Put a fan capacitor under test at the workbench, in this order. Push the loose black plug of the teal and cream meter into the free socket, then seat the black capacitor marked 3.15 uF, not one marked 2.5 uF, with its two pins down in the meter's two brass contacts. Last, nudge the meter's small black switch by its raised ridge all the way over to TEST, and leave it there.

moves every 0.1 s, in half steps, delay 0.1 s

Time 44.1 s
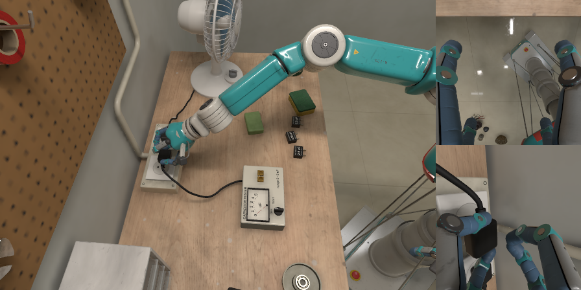C556 R449670360421561494456450575028t500465622i506500614m500507615r468500624e554612388 L594638267500600500436500577126t500573623i573500623m500427623r427500623e654594228

hold
hold
R486508505504498500500
R470520506506496500500
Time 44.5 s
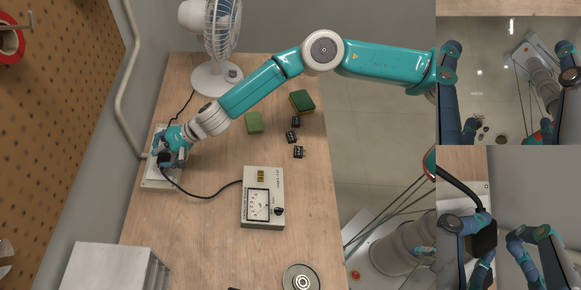C556 R447671360421561494456449574028t500465622i506500614m500507615r468500624e554614387 L594637267500600500436500576126t500573623i573500623m500427623r427500623e654594228

R476524504
R490518503
R500510502
R502508502
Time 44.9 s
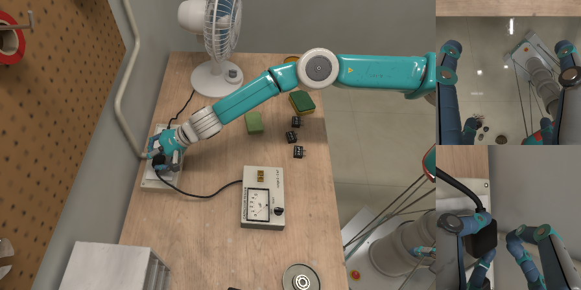C556 R444676360421561494455448573028t500465622i506500614m500507615r468500624e552620382 L594638267500600500436500576126t500573623i573500623m500427623r427500623e654594228

R502506502
hold
hold
R502506504
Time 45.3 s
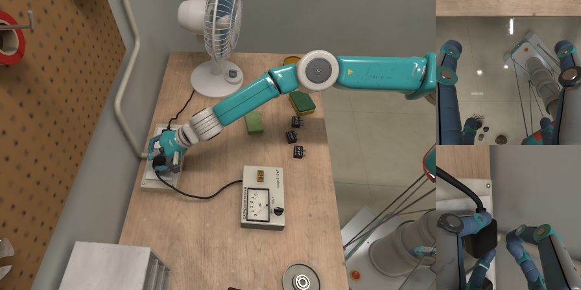C556 R444677360421561494455448573028t500465622i506500614m500507615r468500624e552621382 L594638267500600500436500577126t500573623i573500623m500427623r427500623e654594228

R502514502
R502518502502500498500
R502524502
R502528502
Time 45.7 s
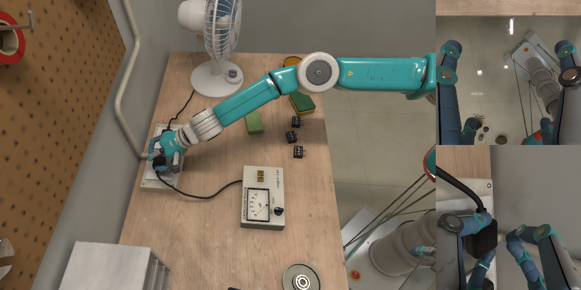C556 R444679360421561494455448573028t500466622i506500614m500507615r468500624e552623381 L595637267500600500436500576126t500573623i573500623m500427623r427500623e654594228

R502522504
hold
hold
R502528502
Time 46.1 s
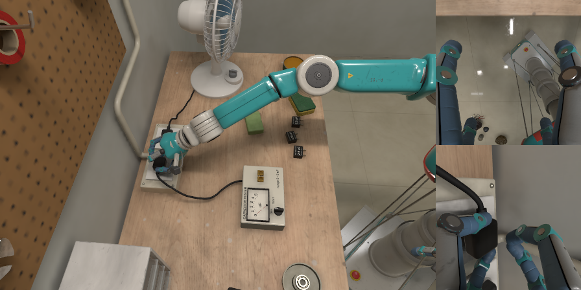C556 R444679360421561495455448573028t500466622i506500614m500507615r468500624e552623381 L595637267500600500436500577126t500573623i573500623m500427623r427500623e654594228

R502532502
R504536502
R502540502
R502540500
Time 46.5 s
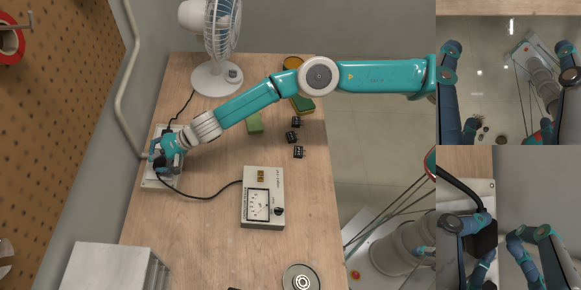C556 R444679360420560495456448573028t500465622i506500614m500507615r468500624e552624380 L595637267500600500436499576126t500573623i573500623m500427623r427500623e654594228

R504540498
R504542496
R502542494
hold
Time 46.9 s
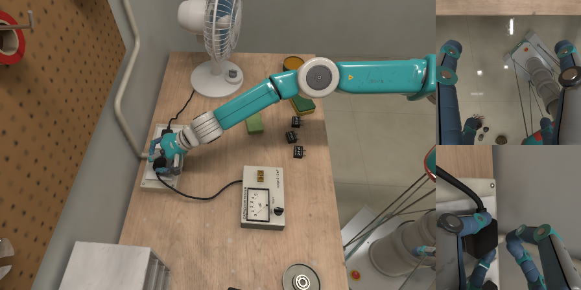C556 R444679360420560495456448573028t500465622i506500614m500507615r468500624e552625379 L595637267500600500436499577126t500573623i573500623m500427623r427500623e654594228

R503544492
R503546490
hold
hold
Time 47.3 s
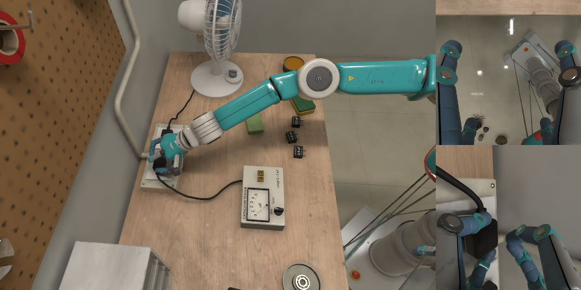C556 R444681360421561496456448573028t500465622i506500614m500507615r468500624e552625379 L595637267500600500436500577126t500573623i573500623m500427623r427500623e654594228

R501536490
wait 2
R502516496t500524492i496500498m500496497r535500483
R502496502t500512497i512500505m500511504r518500493
R502490504t500498500i530500508m500529508r498500498
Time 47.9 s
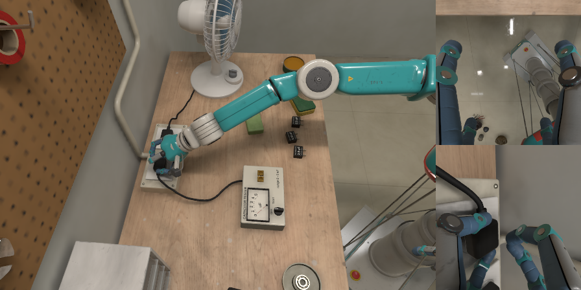C556 R444681360421561495455448572028t500465622i506500614m500507615r468500624e552623380 L595637267500600500436500577126t500573623i573500623m500427623r427500623e654594228

R502486504t500492501i535500508m500534508r490500499
Rt500492501r489500500
Rt500493500r490500499
Rt500495500r496500500
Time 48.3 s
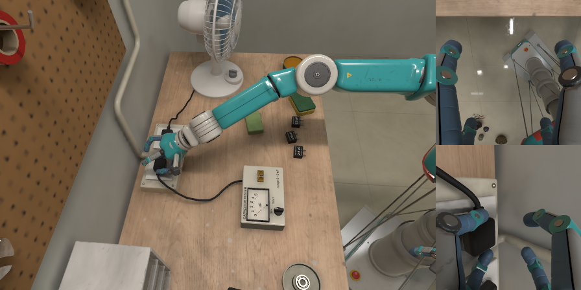C556 R444679360421562495455448572066t500459623i538500623m500538623r459500623e552623381 L594637267500600500436500576126t500573623i573500623m500427623r427500623e654594228

hold
Rr501500500
Rt500495500
R506492498t500498500i499500500m500499500
R524466494t500504500i494500499m500494499r506500500e506448520 Le500500500
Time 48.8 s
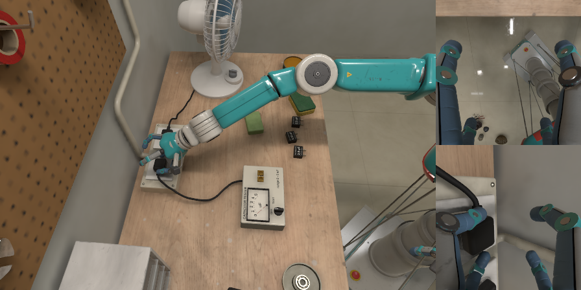C556 R444679360421562495455448572070t500458623i542500623m500542623r457500623e552622381 L594638267500600500436500577126t500573623i573500623m500427623r427500623e654594228

R544440494498502498500t500509499i487500498m500487498r512500499
R559434511487514487500t500514498i481500496m500481496r519500497
R568444522474528472500t500498500i504500500m500504500r498500500
R570460524467540463500i510500502
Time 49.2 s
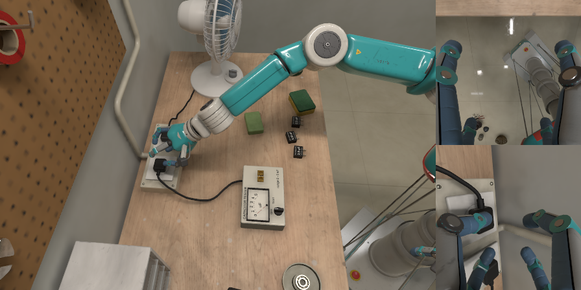C556 R455667362427569497459460582047t500468622i528500621m500528621r470500621e556606392 L594637267500600500436500577126t500573623i573500623m500427623r427500623e654594228

R570470520466548457500m500512502
R570478518468552456500i506500501m500506501
R570482520470554458500
R570486522477558460500
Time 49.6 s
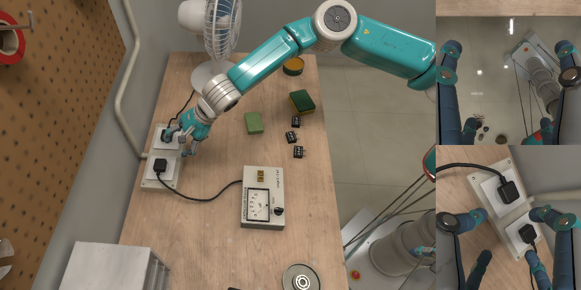C556 R471663367451587501487492599067t500460623i540500623m500540623r460500623e560600399 L594638267500600500436500576126t500573623i573500623m500427623r427500623e654594228

R570488522481560459500
R570492522485562459500
R570494524491564461500
R570498522495564462500e502490498
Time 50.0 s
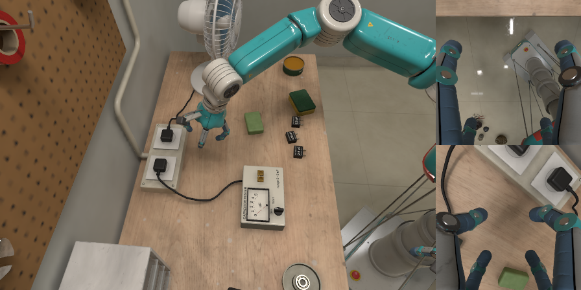C556 R489662372485599507539500592067t500460623i541500623m500540623r460500623e561598400 L594638267500600500436500577126t500573623i573500623m500427623r427500623e654594228

R570498522499564462500
R570500522505564463500
R568504524509564463500
R568508524515564465500
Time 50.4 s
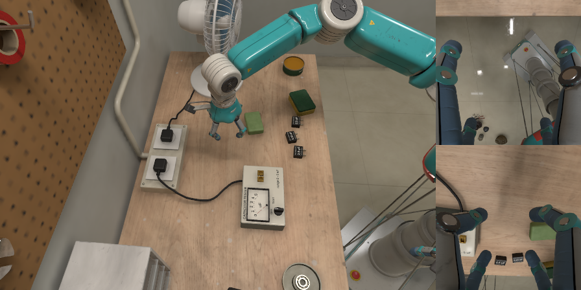C556 R502663376512599510572484567068t500460623i541500623m500540623r460500623e561597400 L594638267500600500436500577126t500573623i573500623m500427623r427500623e654594228

R568510524519564464500
R570512522523562466500
R568516522527560466500
R566518523533558467500
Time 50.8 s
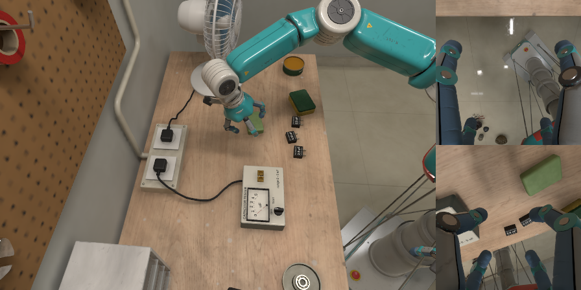C556 R520666382546588513586453517068t500460623i541500623m500540623r460500623e561599401 L594638267500600500436500577126t500573623i573500623m500427623r427500623e654594228

R564522523537556467500e493514493
R564528523541554466500e491514487
R562534521544552468500
R558544519548548468500
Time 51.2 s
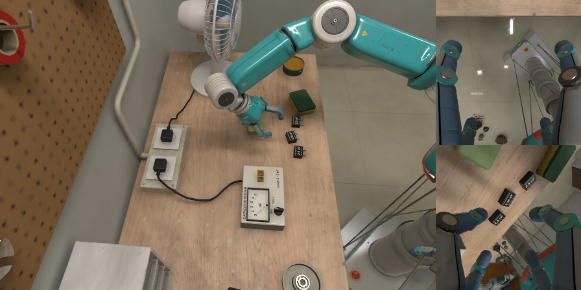C556 R533672386568572515573437472068t500460623i541500623m500540623r460500623e559603399 L594637267500600500436500576126t500573623i573500623m500427623r427500623e654593228

R552552518548542470500
R539560515538530477500
R527560510527520486500e487554487
R514538505513510493500
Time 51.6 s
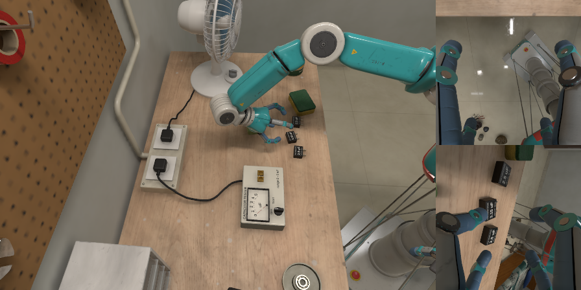C556 R542684389583554515550439439068t500460623i541500623m500540623r460500623e556613395 L594638267500600500436500576126t500573623i573500623m500427623r427500623e654594228

hold
hold
hold
R520502504500502500500
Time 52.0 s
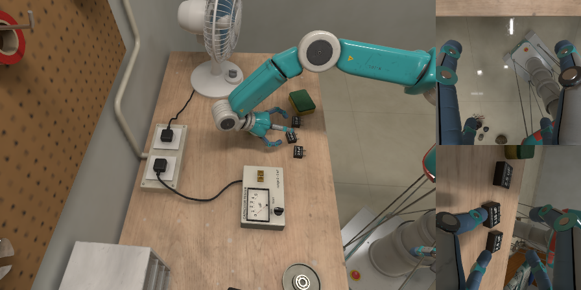C556 R542686389584553514549440437068t500460623i541500623m500540623r460500623e555615395 L594637267500600500436500576126t500573623i573500623m500427623r427500623e654594228

R541506509500504500500
R547510510500504502500
R541514509500504502500
R529518506500504500500
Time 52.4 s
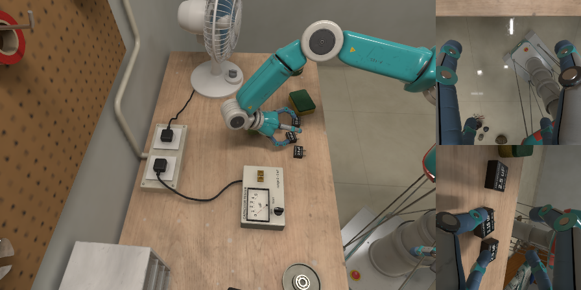C556 R551688391584554512548440435068t500460623i541500623m500540623r460500623e558612401 L595637267500600500436500577126t500573623i573500623m500427623r427500623e654594228

R516522503
R508522501500502500500e500518506
R506518502500502500500e500518506
R504510504
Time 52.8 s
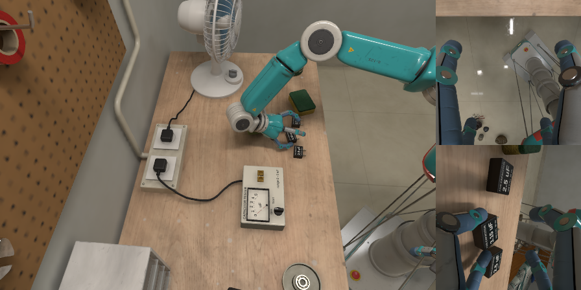C556 R554693391584553511546440434068t500460623i541500623m500540623r460500623e558615403 L594638267500600500436500577126t500573623i573500623m500427623r427500623e654593228

hold
hold
Rt500504500i496500500m500496500r504500500
Rt500512500i488500500m500488500r512500500
Rt500504500i494500499m500494499r506500500
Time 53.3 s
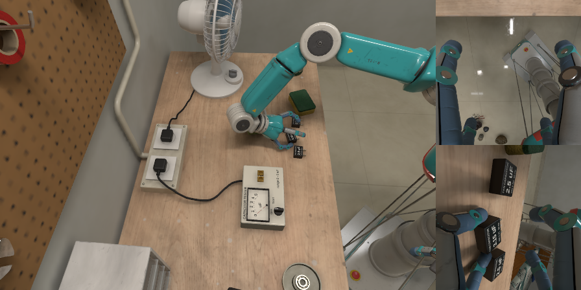C556 R554694391584553511546440434060t500463623i537500623m500537623r463500623e558615402 L594638267500600500436500577126t500573623i573500623m500427623r427500623e654594228

Rt500502500i498500500m500498500r502500500
Rt500501500i497500500m500498500r501500500
Rt500509498i489500498m500490498r510500498
Rt500515496i480500494m500480494r520500494
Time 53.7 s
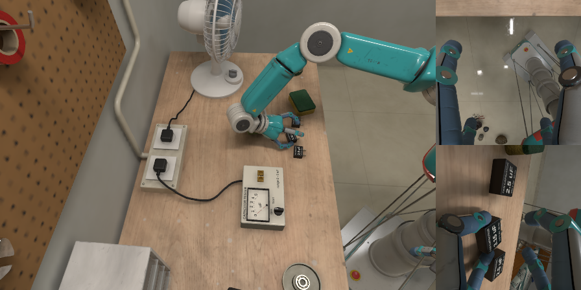C556 R554694391584553511546440434054t500465623i533500623m500533623r465500623e558615402 L594638267500600500436500576126t500573623i573500623m500427623r427500623e654594228

Rt500518494i477500491m500477491r525500491
Ri484500493m500484493
Ri493500497m500493497
Rt500515495i500500501m500500501r522500492
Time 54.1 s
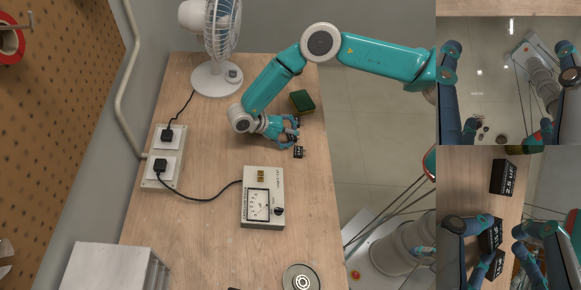C556 R554694391584553511546440434029t500469623i511500616m500511616r467500623e558615402 L594638267500600500436500576126t500573623i573500623m500427623r427500623e654594228

Rt500513495i503500502m500503502r521500493
Rt500512496i505500503m500504503r519500494
R502492500t500510497i506500502m500505502r517500495
R500464496500500502500m500505502r516500495
R495436490500500506500m500503501
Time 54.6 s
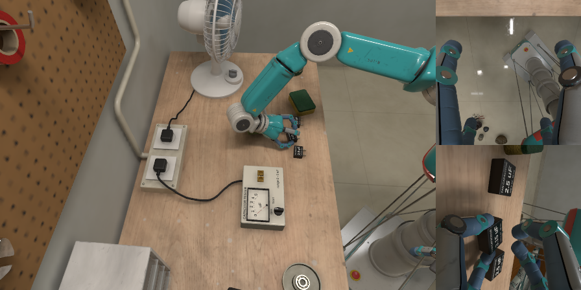C556 R553691390584554511546440434034t500468623i516500618m500516618r467500623e559613404 L594638267500600500436500577126t500573623i573500623m500427623r427500623e654594228

R488430475502500526500t500512497i499500500m500500499r518500495
R481438461504502546500t500514495i496500498m500496498r520500493
R478452456504502554500t500515495i495500498m500495498r522500492
R478468456503504558500t500514495m500497499r521500493
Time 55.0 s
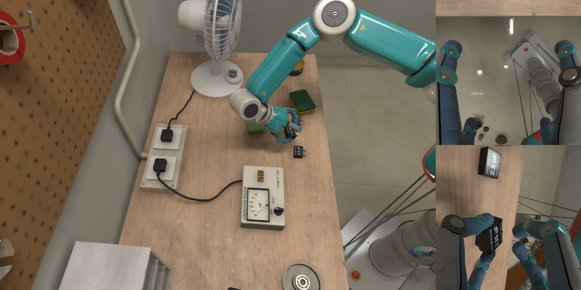C556 R549679383565575512561457433032t500469623i514500617m500514617r467500623e566602412 L594637267500600500436500577126t500573623i573500623m500427623r427500623e654594228

R478476456503504558500i499500500r520500493
R480480455501504558500t500512496i502500501m500502501r519500494
R480486455501506558500t500511496i503500501m500503501r518500494
R478488456499506558500i504500502m500504502r517500495
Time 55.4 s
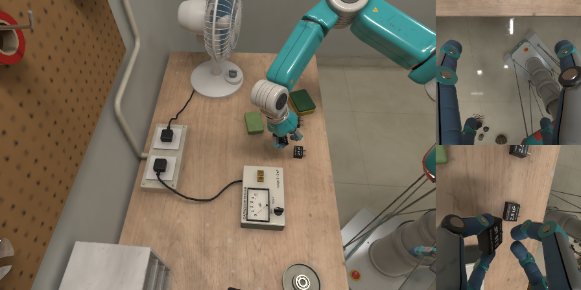C556 R542676372522597511571492430033t500468623i515500618m500515617r467500623e572598419 L594638267500600500436500577126t500573623i573500623m500427623r427500623e654594228

R478492456499506558500
R478494456497506558500i501500500m500501500r518500494
R476498454495506559500t500513496i498500499m500498499r520500494
R476500452495506559500i497500498m500497498r520500493
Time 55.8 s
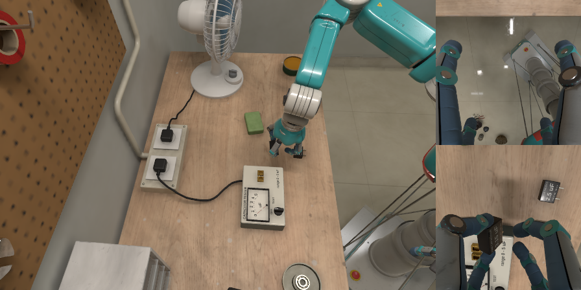C556 R537675362484598509567517428034t500468623i516500618m500516618r467500623e574598420 L594638267500600500436500577126t500573623i573500623m500427623r427500623e654594228

R474504452495506557500t500514495i496500498m500496498r521500492
R474506450492506551500m500497499e473494462
R476510454493504537500i499500500m500499500r521501493
R481510461496502522500
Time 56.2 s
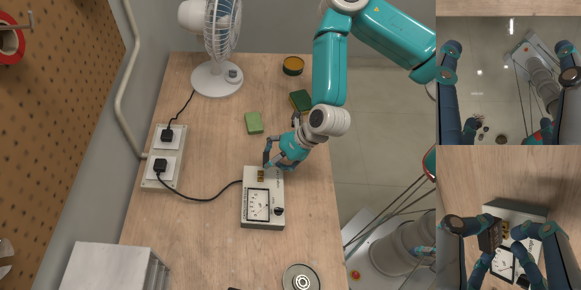C556 R530677350449586505555537425031t500468623i513500617m500513617r468500623e568597412 L594638267500600500436500577126t500573623i573500623m500427623r427500623e654594228

R488506479t500513496i501500501m500501501r519501494
R496500494498500504500
hold
Rt500512496i502500501m500502501r518501494
